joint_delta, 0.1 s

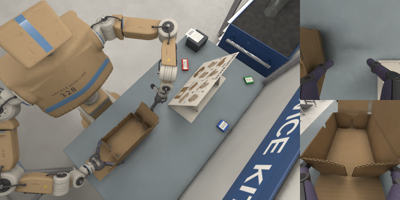R joints 57 47 -84 89 -36 25 129, 384 -127 43, 2 84 -55, 100 -2 -1, 126, tips 0 -90 136, 0 91 136. L joints 96 40 -107 97 -64 10 55, 404 237 85, -1 -24 -97, 4 97 -24, 76, tips 0 47 146, 0 -46 146. Torso joints 566. Base. Camera 601 -29 1049, -25 26 -93, 73 68 -1

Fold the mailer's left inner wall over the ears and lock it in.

R500500500499500500500500t500503502i500497502 L508451527514481498563501t500500500i500499501 B500500500
